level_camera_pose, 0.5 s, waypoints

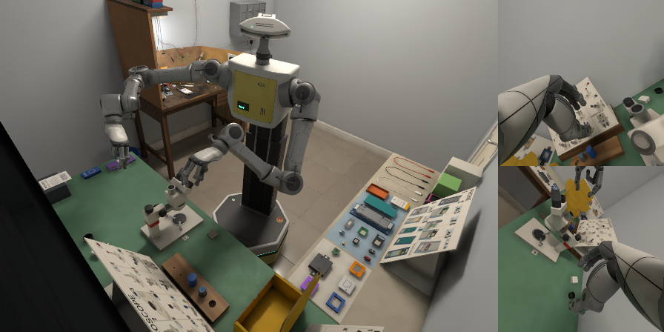R -489 705 874, -21 94 -27, 61 -9 -79, 70, tips 12 8 134, 26 94 136, 6 94 136, -11 43 71. L -162 657 713, -31 85 -43, 54 53 66, 40, tips 14 -23 134, 26 -79 136, 7 -79 135, -11 -44 71. Base. Camera 956, 4 62 78, 100 -7 0
R378676469479594473561491421070t500500500i500500500m500500500r500500500 L459664428469585457554553566040t500500500i500500500m500500500r500500500 B500500500

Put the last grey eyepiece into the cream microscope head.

R378676468479594473561491421069t500499500m500501500 L467679398483594470561534572040i500501500m500501500r500500499 B500500501
